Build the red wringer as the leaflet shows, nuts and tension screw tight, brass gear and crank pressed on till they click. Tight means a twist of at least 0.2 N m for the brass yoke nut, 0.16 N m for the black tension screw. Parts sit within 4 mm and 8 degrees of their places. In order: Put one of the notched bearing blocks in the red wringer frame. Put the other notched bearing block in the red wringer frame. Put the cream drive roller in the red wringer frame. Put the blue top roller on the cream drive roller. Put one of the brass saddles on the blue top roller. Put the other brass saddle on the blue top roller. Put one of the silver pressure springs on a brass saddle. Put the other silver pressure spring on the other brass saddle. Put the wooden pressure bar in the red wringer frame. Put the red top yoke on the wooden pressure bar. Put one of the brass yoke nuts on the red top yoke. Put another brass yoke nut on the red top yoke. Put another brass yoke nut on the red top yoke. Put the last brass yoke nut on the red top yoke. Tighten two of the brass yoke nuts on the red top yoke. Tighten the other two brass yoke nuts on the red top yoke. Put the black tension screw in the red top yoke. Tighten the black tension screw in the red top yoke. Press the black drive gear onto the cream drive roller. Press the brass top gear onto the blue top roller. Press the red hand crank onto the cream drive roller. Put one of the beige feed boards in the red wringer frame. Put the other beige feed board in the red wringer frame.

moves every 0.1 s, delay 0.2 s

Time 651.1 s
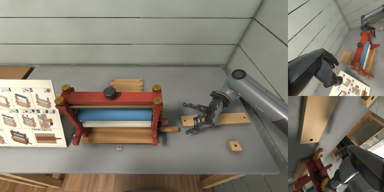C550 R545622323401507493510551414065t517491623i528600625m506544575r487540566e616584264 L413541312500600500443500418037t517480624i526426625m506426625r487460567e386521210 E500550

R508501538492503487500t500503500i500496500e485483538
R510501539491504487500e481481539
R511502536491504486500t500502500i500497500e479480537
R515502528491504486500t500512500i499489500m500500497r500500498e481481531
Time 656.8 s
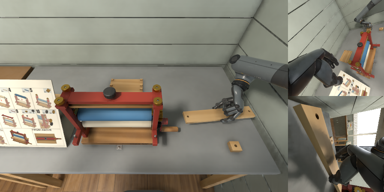C551 R586634336431571486513492401032t515513624i526579625m506545563r486543556e606555292 L413541312500600500443500418037t517480624i526426625m506426625r487460567e386521210 E500550

R489486493505484505500
R488485493505484506500
R488484493505484506500
R488485493506483505500
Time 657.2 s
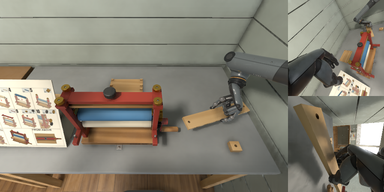C551 R581627332431567474537502407032t515513624i526579625m506545563r486543556e609550290 L413541312500600500443500418037t517480624i526426625m506426625r487460567e386521210 E500550

R488485493506483505500
R487485493505484506500e500483498
R487485492505484506500e499481500
R487485492505484506500
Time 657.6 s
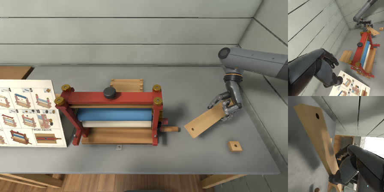C551 R577622329433565464556513418032t515513624i526579625m506545563r486543556e610546289 L413541312500600500443500418037t517480624i526426625m506426625r487460567e386521210 E500550

R488484493506484506500
R488485493506483505500
R487485493506483505500
R486485492505484506500
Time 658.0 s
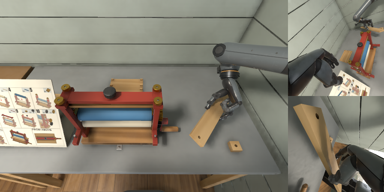C551 R571614325439563452575526439032t515513624i526579625m506545563r486543556e611539287 L413540312500600500443500418037t517480624i526426625m506426625r487460567e386521210 E500550

R487484492505484506500
R487484493506484506500
R487485493506484505500
R487485493505483505500
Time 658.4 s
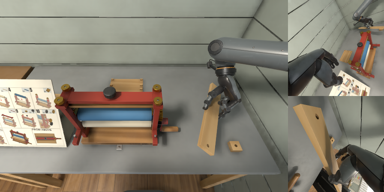C551 R566608321445562444584536459032t515513624i526579625m506545563r486543556e612536285 L413540312500600500443500418037t517480624i526426625m506426625r487460567e386521210 E500550

R487484493505483506500
R487484494506484506500
R487484495506484506500
R487484495505484506500
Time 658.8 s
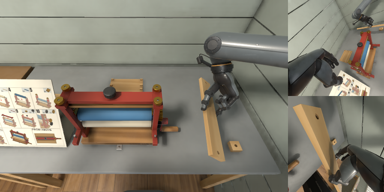C551 R560601317457564436587547488032t515513624i526579625m506545563r486543556e613532283 L413540312500600500443500418037t517480624i526426625m506426625r487460567e386521210 E500550

R487485496505484505500
R487485497506484505500
R487484498506483506500
R488484498506483506500
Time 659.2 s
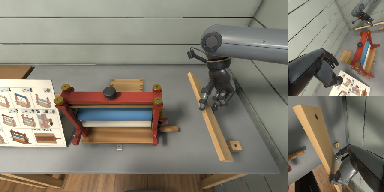C551 R555595316467566432584553511032t515513624i526579625m506545563r486543556e613531283 L413540312500600500443500418037t517480624i526426625m506426625r487460567e386521210 E500550

R488484498505484506500e498491499
R487484499505484506500
R488485500505485505500
R493491500503491503500
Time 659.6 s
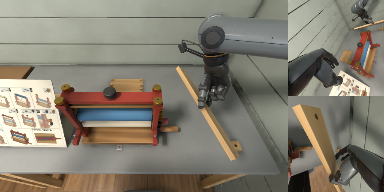C551 R549588315480570431571559539032t515513624i526579625m506545563r486543556e612527282 L413541312500600500443500418037t517480624i526426625m506426625r487460567e386521210 E500550

hold
hold
hold
R500499500
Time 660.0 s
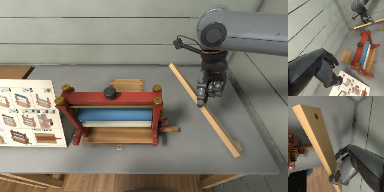C551 R548586315484571431566559546032t515513624i526579625m506545563r486543556e612526282 L413541312500600500443500418037t517480624i526426625m506426625r487460567e386521210 E500550

R499498500501499501500
R494493501503493503500
R490487501505487504500
R488484502506484505500
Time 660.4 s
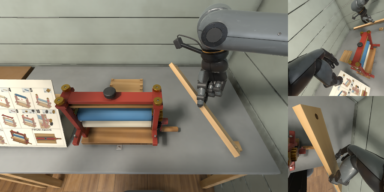C551 R547585315484572432564560548032t515513624i526579625m506545563r486543556e612526281 L413541312500600500443500418037t517480624i526426625m506426625r487460567e386521210 E500550

R488483503506483506500
R488483503506483506500
R488484504506484506500
R488485505506484505500
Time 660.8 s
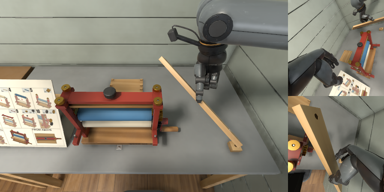C551 R542578316496577437542559569032t515513624i526579625m506545563r486543556e612524281 L413541312500600500443500418037t517480624i526426625m506426625r487460567e386521210 E500550

R489484505505483505500
R489484506505483506500
R489484507506484506500
R489484507506484506500
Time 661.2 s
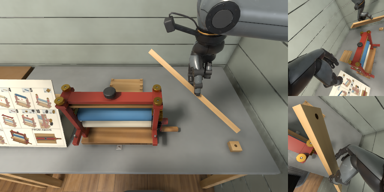C551 R537571319505582444518555582032t515513624i526579625m506545563r486543556e611523282 L413541312500600500443500418037t517480624i526426625m506426625r487460567e386521210 E500550

R490484508506484506500
R490484509506484506500
R489484509506484506500t506528494e498496500
R489484509506484506500
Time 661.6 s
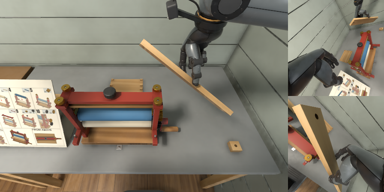C551 R532564323510588453492547588032t515513624i526579625m506545563r486543556e611523282 L413541312500600500443500418037t517480624i526426625m506426625r487460567e386521210 E500550

R490484509505484505500
R491484509505484505500
R490484510506484506500
R490485510506483506500
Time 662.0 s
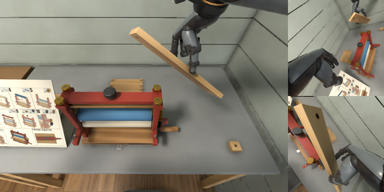C551 R528558327513592463469540586032t516514624i526579625m506545563r486543556e610522283 L413541312500600500443500418037t517480624i526426625m506426625r487460567e386521210 E500550

R490484509506483506500
R490484509506484506500
R491484509506484506500
R491485509506484506500
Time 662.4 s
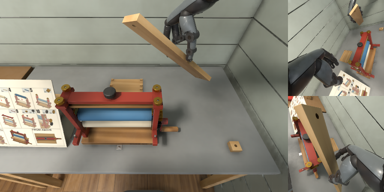C551 R523551332513596476442527577032t516514624i526579625m506545563r486543556e609523284 L413541312500600500443500418037t517480624i526426625m506426625r487460567e386521210 E500550

R490485510505484506500
R490485510505484505500e496500505
R491485509506484505500
R491484509506484506500
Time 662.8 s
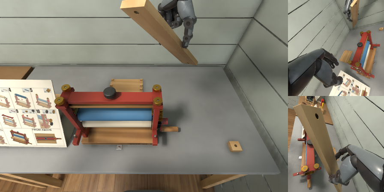C551 R519545336509599486425516564032t516514624i526579625m506545563r486543556e608524286 L413541312500600500443500418037t517480624i526426625m506426625r487460567e386521210 E500550

R491485509505485506500
R492488508505487505500
R494490506504489504500
R496492505503492503500
